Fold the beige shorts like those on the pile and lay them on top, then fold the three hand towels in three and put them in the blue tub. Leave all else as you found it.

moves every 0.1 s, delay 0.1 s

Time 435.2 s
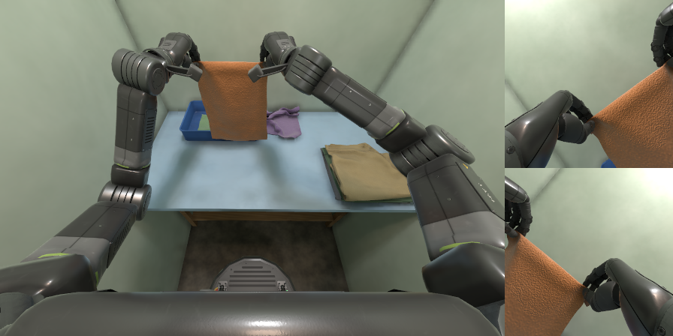C554 R509557387481571568480430569000t517546621i521562627m504557625r487551622l472553609e589567304 L455557387512571569488570430000t516455621i517439626m503442626r487449622l472447609e419599293 E500552

hold
hold
hold
hold
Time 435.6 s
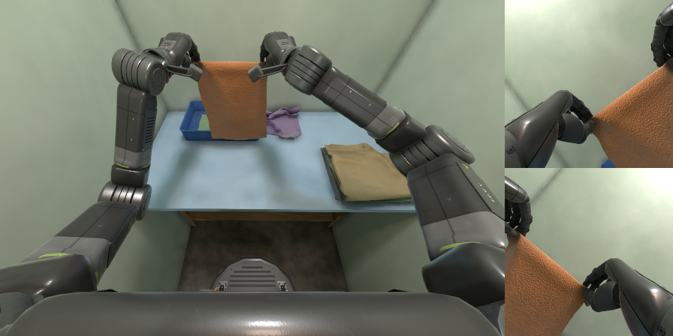C554 R509557387481571568480430569000t517546621i521562627m504557625r487551622l472553609e589567304 L455557387512571569488570430000t516455621i517439626m503442626r487449622l472447609e419599293 E500552

hold
hold
hold
hold
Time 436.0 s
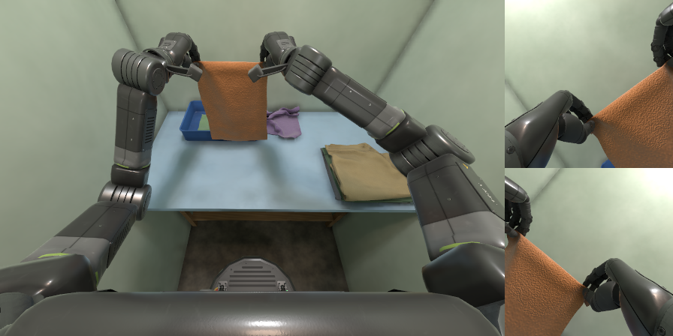C554 R509557387481571568480430569000t517546621i521562627m504557625r487551622l472553609e589567304 L455557387512571569488570430000t516455621i517439626m503442626r487449622l472447609e419599293 E500552

hold
hold
hold
hold
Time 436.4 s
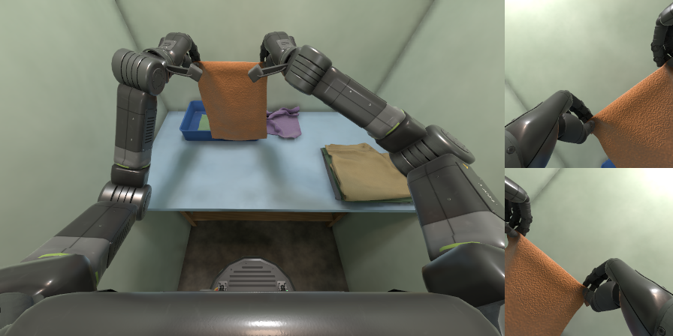C554 R509557387481571568480430569000t517546621i521562627m504557625r487551622l472553609e589567304 L455557387512571569488570430000t516455621i517439626m503442626r487449622l472447609e419599293 E500552

R500505498 L500506498
R501513497500499500500 L500513497
R501519493499499500500 L500519493499499501500
R501520488e507509494 L501519487
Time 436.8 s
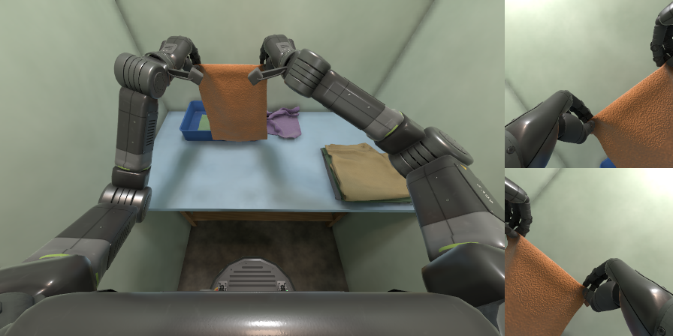C554 R509559387481571567480430569000t517546621i521562627m504557625r487551622l472553609e590568304 L455560387512571569488570430000t516455621i517439626m503442626r487449622l472447609e419600292 E500552

R501518479498500499500 L501517479498500501500
R501513472497500499500 L500513472497500500500
R500509469496500499500 L499509469496500500500
R500509470496500499500 L499509470496500501500
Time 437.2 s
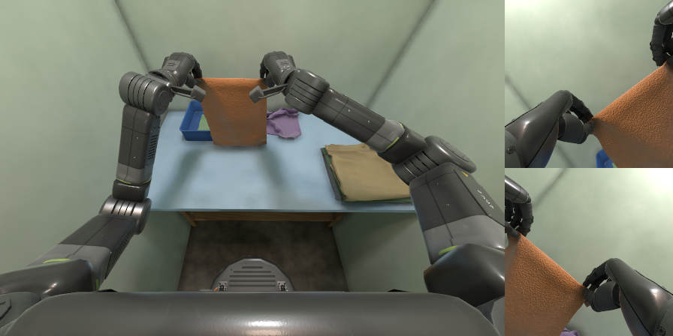C554 R509567380481573565479432570000t517546621i521562627m504557625r487551622l472553609e593572301 L456567380511573567487568428000t516455622i517439626m503442626r487449622l472447609e417606286 E500552

R500512474496500499500 L500513473496500501500
R500517476496500499500 L500517476495500501500
R500521478496500498500 L500521478495500500500
R501523479496500498500e506507494 L500522479495500501500
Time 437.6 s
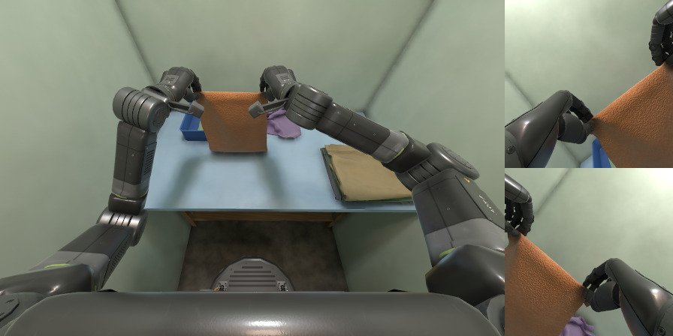C554 R509572370482577562479436574000t517546621i521562627m504557625r487551622l472553609e595575299 L456572369510577563487564424000t516455622i517439626m503442626r487449622l472447609e415610281 E500552

R501523479495500499500 L500523478496500501500
R501522479495500499500 L500522478496500501500
R500522478495500499500 L500522479495500500500
R500522478496500498500 L499521479495500501500
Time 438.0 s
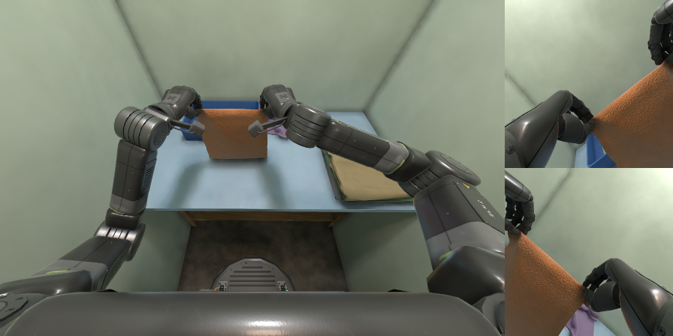C554 R509582361483581557477441577000t517546621i521562627m504557625r487551622l472553609e597578297 L456582361510580559486559421000t516455622i517439626m503442626r487449622l472447609e413615273 E500552

R500522479496500499500 L499521479496500501500
R501522479496500499500 L500522478496500501500
R501522479496500499500e504507493 L500522479495500501500
R501522478495500498500 L500522479495500501500
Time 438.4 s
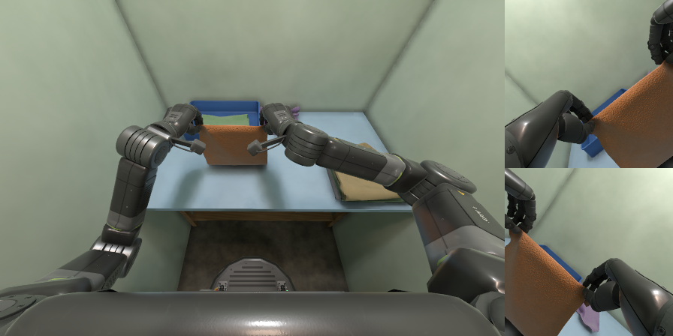C554 R509591353485584552477446581000t517545621i521561627m504557625r487551622l472553609e598583294 L456591353509584554486555417000t516455622i517439626m503442626r487449622l472447609e412619265 E500552

R500522479495500498500 L500522479495500501500
R500523479495500498500 L500523479496500501500
R500522480496500499500 L500522480496499501500
R500522480496500499500m501490495 L500523480495499501500
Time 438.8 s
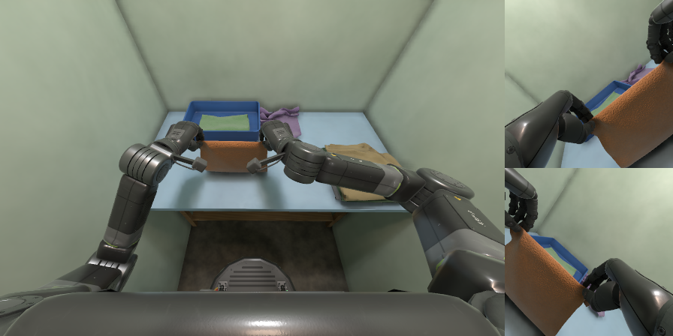C554 R509600345487587547475451584000t517545621i521561627m504557625r487551622l472553609e599586292 L456600345508587548485549414000t516455622i517439626m503442626r487449622l472447609e410622256 E500552

R501522480495500499500 L500522480495500500500
R501523479495500498500 L499523480495500501500
R501523480495500498500e501508494 L499523480495500501500
R500524480495500498500e501508494 L500523480495500501500
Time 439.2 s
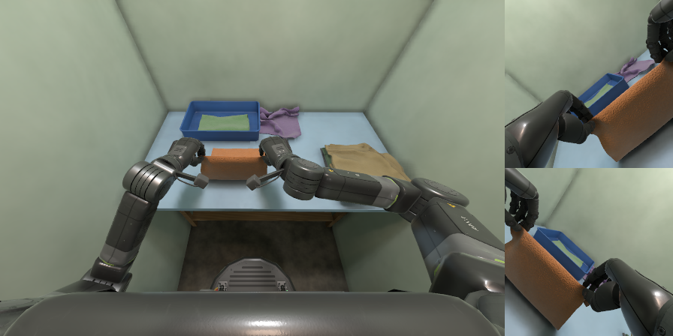C554 R509609337488590542475457587000t517545621i521561627m504557625r487551622l472553609e599591288 L456610337507590543485543411000t516455622i517439626m503442626r487449622l472447609e409624246 E500552

R500524481495500499500 L500524481495500501500
R500524482495500499500l500499500 L500524482495500501500
R501525482495500498500 L500525482495500501500
R501525483495500498500 L500525482495500501500
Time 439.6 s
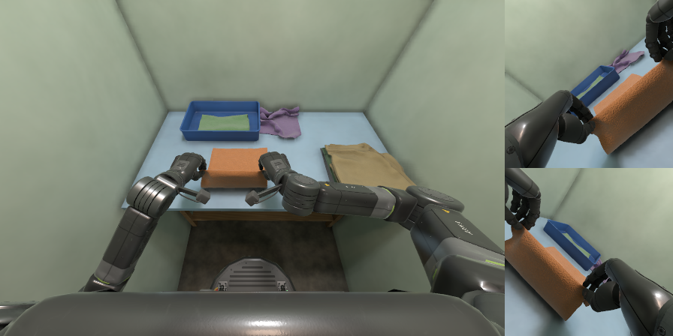C554 R509619329490593536474463589000t517545621i521561627m504557625r487551622l472553610e599595285 L456619329506593537484537409000t516455622i517439626m503442626r487449622l472447609e408625237 E500552

R501525483495500499500 L500525483495500501500
R500525484495500499500e500508492 L500525484495500501500
R501523486496500498500 L499523486495500501500
R501521488496500498500 L499521488496500500500
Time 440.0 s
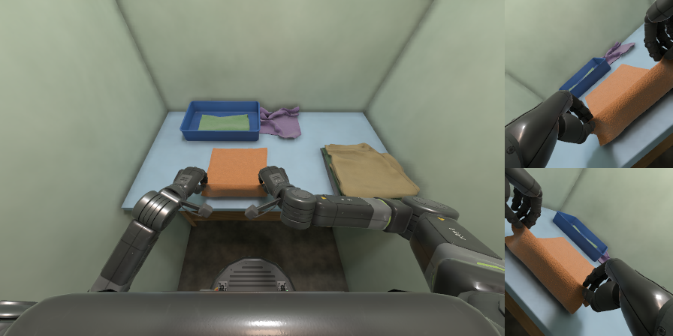C554 R509629322491595530473469591000t517545621i521561627m504557625r487551622l472552609e599599282 L456629322505595530484531406000t516455622i517439626m503442626r487449622l472447609e408625227 E500552

R501516491497500499500 L499517491497500500500
R500512494 L500512494498499501500
R500506497499500500500
R501502500 L500502500499500500500
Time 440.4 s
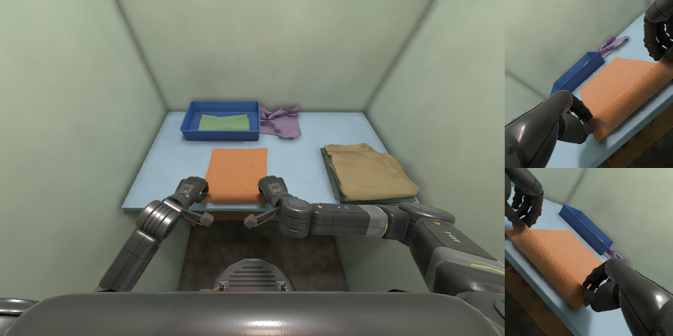C554 R509636318493596526473473592000t517545622i521561627m504557625r487551622l472552609e599602279 L456636318504596526484527405000t516455622i517439626m503442626r487449622l472447609e408624222 E500552

hold
L499500501500500500500
hold
hold
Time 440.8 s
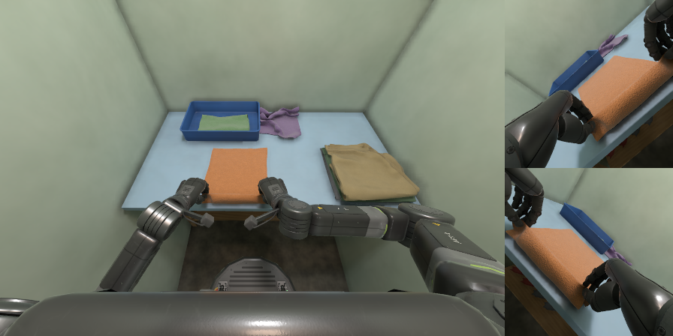C554 R509637317493596525473474592000t517545622i521561627m504557625r487551622l472552609e599602279 L456637317504597526484526405000t516455622i517439626m503442626r487449622l472447609e407624222 E500552

Rt502522489i499478491m501491496l500501500 Lt503478488i502521492m501510495
Rt500509496i499486495m500496498r500503500l500504500 Lt501490496i502513496m501505498r500496500l500496500
R500499501499500499500t498493502i499497498m500502500r500508500l500509500 L500499501499500500500t499507501i503503498m501499499r500492500l501493500
Rt497490503i497498499l500505500 Lt499510502i503501499r500492500l500492500
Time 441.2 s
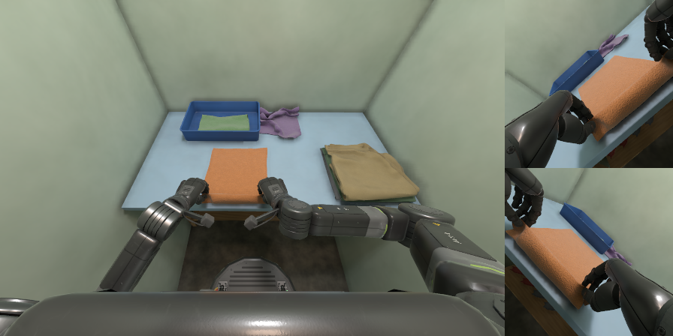C554 R509637317493597525473474593000t518544622i523561627m504557625r487552622l472554609e599602279 L456637317504597526484526405000t517456622i519439626m503442626r487447621l472445609e408624221 E500552

Rt497483503i499504499m500508500r500508499l499511500 Lt498517502i502496499m501493499r501492500l500490500
Rt498488502i499501499m500503500r500504500l500504500 Lt498511502i501497500m500496500r500496500l500496500
R500500500499500500500t499491500i500506500m500507500r500508500l501507500 L501500500t499510501i500493500m500493500r500492500l500492500
Rt500499500i500501500m500501500r500503501l501502500 L501500500499500500500t500502500i500497500m500498500r500495500l500497500
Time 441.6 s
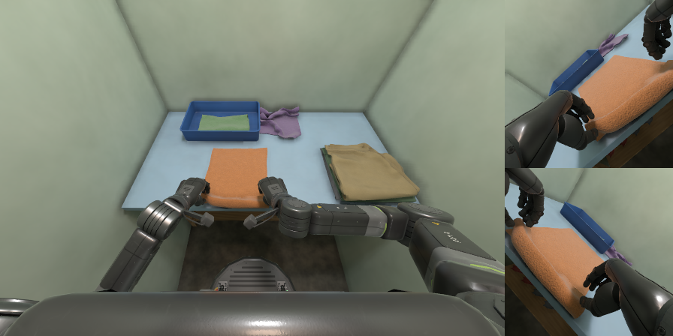C554 R509637318494597524472475593018t515529625i521562625m504563625r487561621l472564610e599602280 L456637317504597525484525405019t515471624i521437625m504437625r488439621l473436609e408624222 E500552

Rt501496500i500507501m500506500r500507500l500507500 Lt500506500i500492500m500493500r500491500l500491500
Rt501499500i500502500m500501500r500502500l500503500 Lt500501500i500498500m500498500r500497500l500497500
Rt500494500i500507500m500507500r500507500l500508500 Lt500506500i500493500m500493500r500493500l500493500
R499499500t500499500i500501500m500501500r500501500l500501500 Lt500502500i500498500m500498500r500498500l500498500
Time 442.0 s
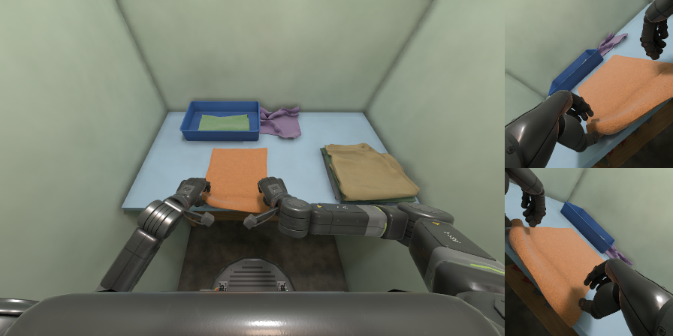C554 R509637317494597524472476593026t515526625i521567626m504567625r487567622l473569610e599602280 L456637317504597524484524404029t515475624i521431625m504432625r488431621l473429609e408624222 E500552

Rt500494500i500506500m500506500r500506500l500506500 Lt500507500i500493500m500493500r500493500l500493500
R499499500499501500500t500499500i500501500m500501500r500501500l500501500 Lt500502500i500498500m500498500r500499500l500498500
Rt500493500i500507500m500506500r500507500l500507500 Lt500506500i500494500m500494500r500494500l500494500
Rt500499500i500501500m500501500r500501500l500501500 Lt500502500i500499500m500498500r500499500l500499500
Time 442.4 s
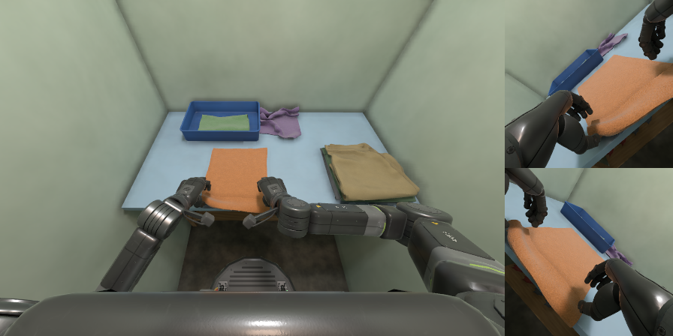C554 R509637317494597523473476593034t515522625i521571626m504572625r487572622l473574610e598602280 L456637317504597524484524404039t515480624i521426625m504426625r487426622l473423609e408625222 E500552

Rt500494500i500506500m500506500r500506500l500506500 Lt500504500i500496500m500496500r500496500l500496500
Rt500495500r500504500
hold
hold
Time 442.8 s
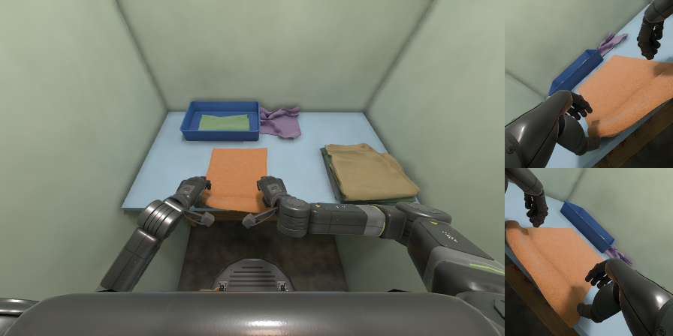C554 R509637317494597523473476593046t515517625i521577626m504577626r487578622l472580610e598602280 L456637317504597524484525404047t514484624i521422625m504422625r487422622l473419609e408625222 E500552

Ri500501500
R500499501 L500498500
R500492502 L500491502
R499483505 L500483505
R499475510e498489513 L500476510499500500500
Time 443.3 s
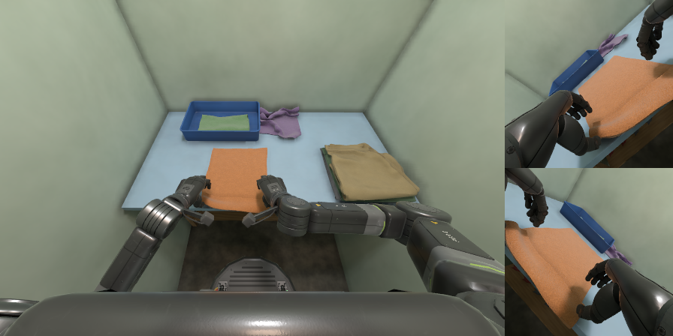C554 R509635318494597523473476593048t515515625i521578626m504578626r487578622l472580610e598602280 L456635318504597524484525404047t514484624i521422625m504422625r487422622l473419609e408625223 E500552

R499474516t500501500i500499500m500499500l500500499e498486516 L501475515t501500500i500501500m500501500r500501500l500501500
R499482523498500500500e498486516 L501482523498500500500
R499494530496500499500t500503500i500497500m500498500r500498500l500499500e496488514 L500493531496500501500t500498500i500502500m500502500r500502500l500502500
R499501537494500498500t500505499l500498500 L500501538494500501500t500495500m500501500l500502500
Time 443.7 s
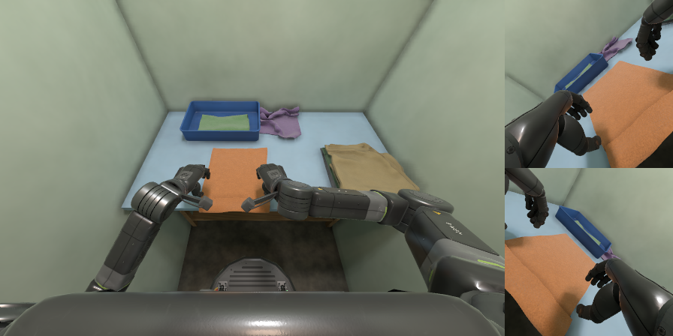C554 R508627324494598521473478594047t515516625i521578626m504577626r487578622l472580609e597597286 L456627324504597522484523404047t515484624i521422625m504423625r487422622l473420609e409625235 E500552

R498503541493500498500t500503500m500497500r500498500l500497500 L500503542492500501500t500498500m500502500r500502500l500501500
R499505540492500498500t500503500i500498500m500498500r500498500 L501505541492500501500t500497500i500501500m500501500r500502500l500502500
R499506537493500498500t501507499i500495499m500497499r500497500l500498500 L500506538493500502500t501492499i500505500m500503500r500503500l500503500
R499510533495500499500t500501500i500498500m500499500 L500511533495500501500t500500499i500500501m500499500r500502500
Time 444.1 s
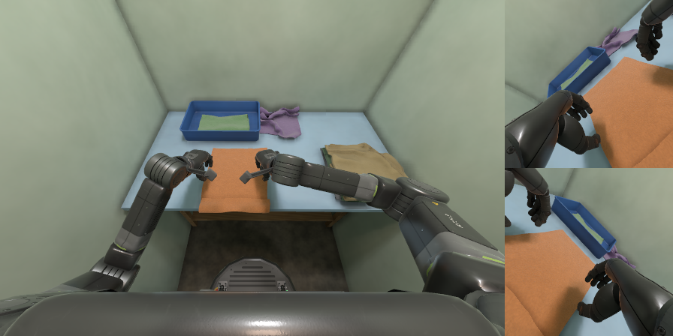C554 R508629339497599511473488595040t515520625i521575626m504574625r487576622l472577609e594593291 L456629339502599512483512402041t515481624i521424625m504424625r488425622l473422609e412624252 E500552

R499515528496500499500t500505499i500496499m500498499r500498500l500498500 L500515529496500501500t500495499i500502500m500502500r500502500l500502500
R500521522497501499500t499498500i500501500m500499500e491500505 L501520523497500500500t499503500i500501500m500502500
R500522518497501499500m501500500r500499500 L500521519497500501500t500498500i500503499m500501500l500501500
R500519512i500501501m500500501 L499519513t500502501i500501500m500501500
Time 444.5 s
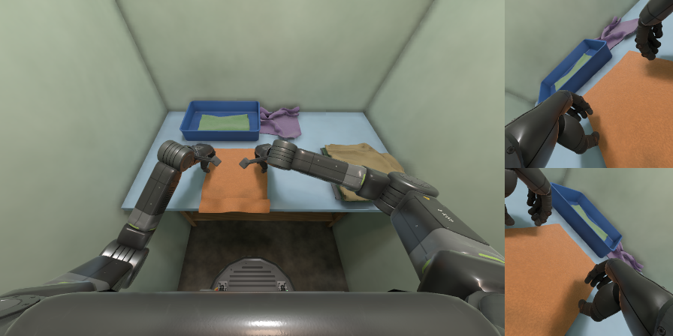C554 R508636350499600505473495596034t515523624i521572625m504573625r487574622l472575609e589592294 L456636350501600505483506402036t515477624i521427625m504427625r488427622l473424609e416622262 E500552

R500514508499501500500 L500514509t500498500i500501500
R500507503 L500507503500500500500t500501500m500501500
Lt500501500
L500499499
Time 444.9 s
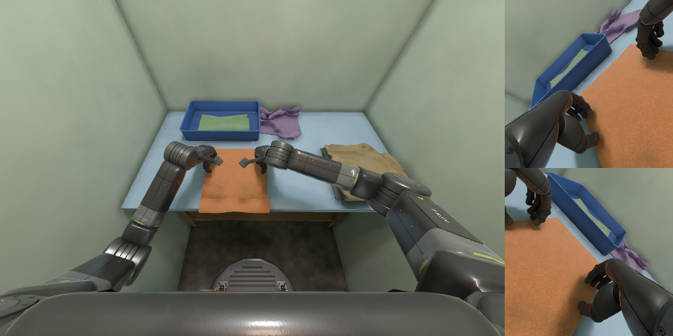C554 R507641353499600503474497596036t515521624i521572626m504573626r487573622l472575609e587593294 L456641354500600504483504402035t515477624i521428625m504427625r488427622l473425609e417622263 E500552

hold
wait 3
L502498499
hold
hold
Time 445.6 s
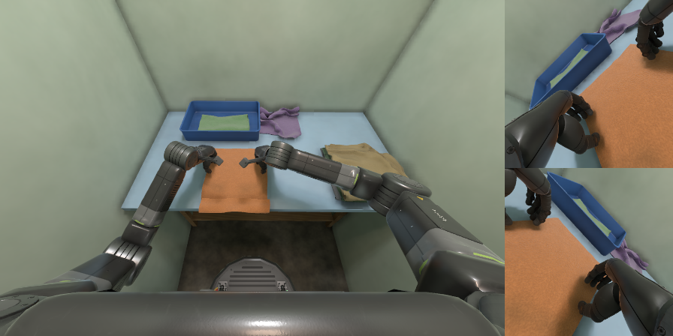C554 R508641353499600504474496596036t515521624i521572626m504573626r487573622l472575609e587594294 L456641354501600504483504402036t515478624i521428625m504427625r488427622l473425609e417622263 E500552

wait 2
R500501499 L500501499
R500503498 L500504499
R500505498 L500506498
R500505498 L500505498
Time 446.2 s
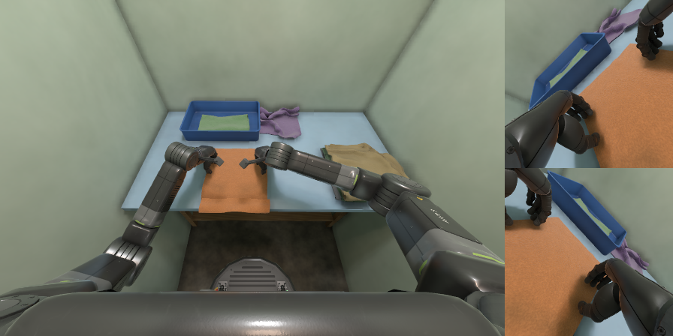C554 R507642353499600504474496596036t515521624i521572626m504573626r487573622l472575609e587594294 L456642354500600504483504402036t515478624i521428625m504427625r488427622l473425609e417622263 E500552

R500505499 L500505498
R500505499 L500505499
R500505499501500501500 L500506499
R500505498 L500505499
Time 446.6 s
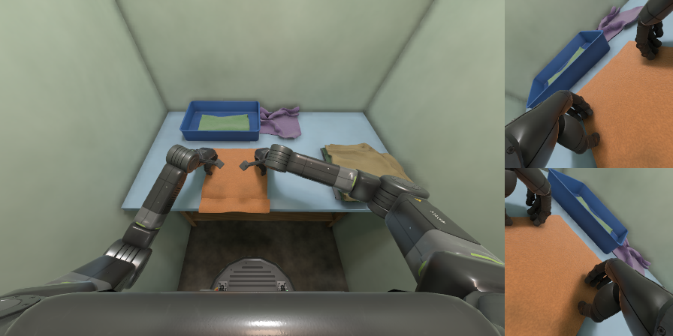C554 R507644353499600504474496596037t515521624i521572626m504573626r487573622l472575609e586595294 L456644353501600504483504402036t515479624i521428625m504427625r488427622l473425609e417623262 E500552

R500499499500500500500t501500501 L500499499
hold
Rm500499499
Lt500501501
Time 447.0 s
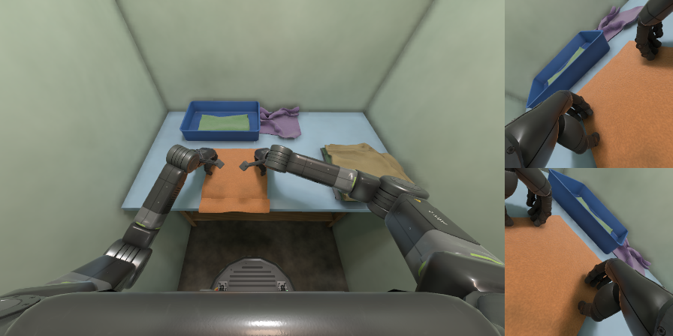C554 R507644353499600504474496596036t514521625i521572626m504573626r487573622l472575609e586595294 L456644353500600504483504402036t515478624i521428625m504428625r488427622l473425609e418623262 E500552

hold
R501500499t502500500
Rt501502500i500497500r500499500l500498500 Lt500499500m500501500r500501500
Rt501504499i500497499r500494500l500494500 Lt500497499i500501500r500506500l500506500
R500501499t501508499i500495499m500499500r500493500l500493500 L500501499t501490498i500504500m500502500
R500502499t501512498i500494499m500498500 Lt501485497i500507499m500503500
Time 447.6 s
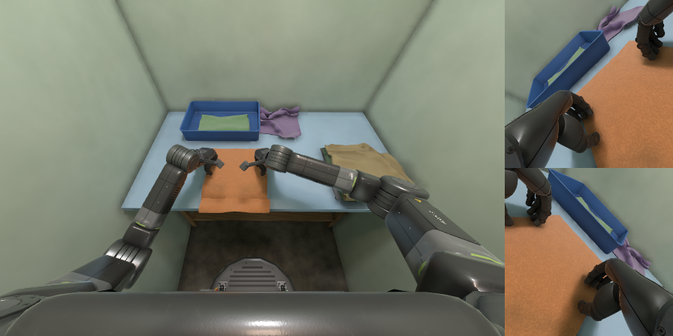C554 R507644353499600504474496596033t515523624i521570625m504572625r487570622l472572609e587595294 L456644353500600504483504402034t515477624i521429625m504428625r488430622l473428609e417623262 E500552

R500502500 L500502500t501486497i500507499m500503499
Rt500506499m500498500r500498500l500498500 Lt500492498m500503499r500502500l500502500
R501502500t500501500m500498500r500497500l500497500 Lt500499500m500502500r500503500l500503500
Rt499498501 L500501499t499504501i499500500r500503500l500503500
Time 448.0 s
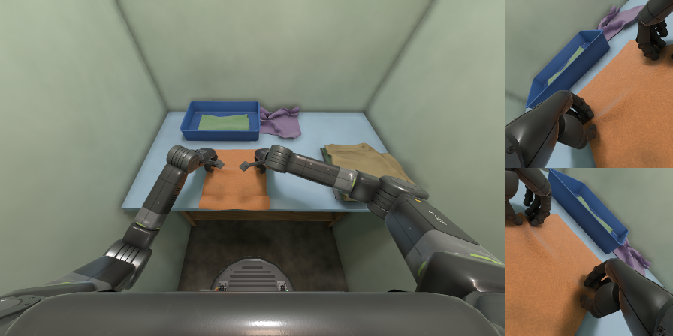C554 R507645353499600504474496596019t516533623i521565625m504569625r487565622l472567609e586595294 L456645354501600504483504402015t516463621i521435624m504431624r488434622l473431609e418623262 E500552

R501502499t499497501r500498500l500497500 Lt499506502i500499500l500503500
Rr500498500 L500502499r500502500
R501503499t499496501 L500502499500500500500t500505502i500499501
Ri500500501
Lt500504501
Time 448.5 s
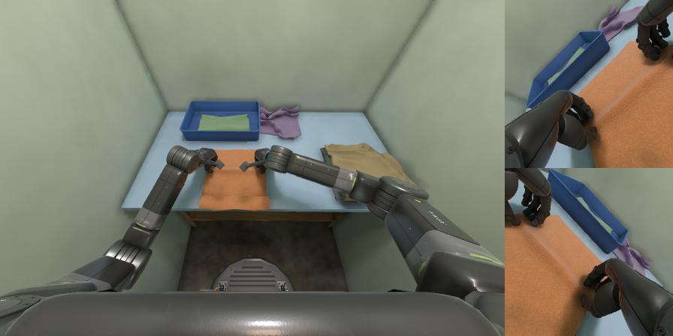C554 R507645353499600504474496596019t516533623i521565625m504568625r487562622l472564609e586596294 L456645354501600505483505402019t515467623i521434625m504432625r488437622l473435609e418623262 E500552

Ri500501500r500501500l500501500 Lt500504501i500499500r500499500
Ri501500500m500500501r500503500l500503500 Li500501500r500498500l500498500
Ri500499500m500501501r500502500l500502500 Lt500503501m500499501r500499500l500499500
Rt500501500i500496500m500499500r500499500l500498500 Lt500497500i500503500m500501500r500501500l500501500
Rt500506499i500494499 Lt501492498i500506499m500502500r500502500
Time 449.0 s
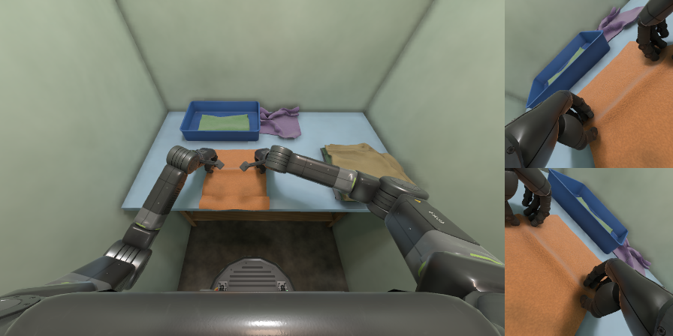C554 R507645353499600504474496596019t516532623i521564625m504568625r487564622l472566609e586596294 L456645354501600505483505402019t515468623i521435625m504432625r488436622l473434609e417623262 E500552

Rt500509498i500493498m500497499r500497500 Lt501488497i500508498m500503499r500502500l500502500
Rt501516495i499490497m500495499 Lt502481493i500512496m500506498r500502500l500502500
R501503500t502516494i499490497m500495499r500498500l500499500 Lt501485494r500502500
Rt502520491i499487495m500493498r500498500l500498500 Lt502481491i499512496m500507499r500502500l500502500
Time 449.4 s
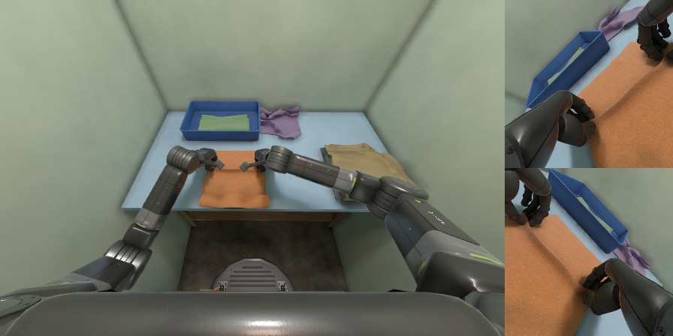C554 R507645353499600504474496596006t516541621i521558624m504565624r487561622l472563609e586596293 L456645354501600505483505402004t516457621i521441624m504436623r488438622l473436609e417623262 E500552

R501503499r500498500 L500502499m500505499r500502500l500502500
Rt502518492i500488496r500498500l500498500
Rt502518492r500498500l501498500 Lt502482491i499514495m500504499r500502500l500502500
Rt503522489i499485494m501495498 L499503500t503480490i500515495m500504499r500502500l500502500
Rt503523489i499484494m501494499r500498500l500498500 Lt503479490m500504499
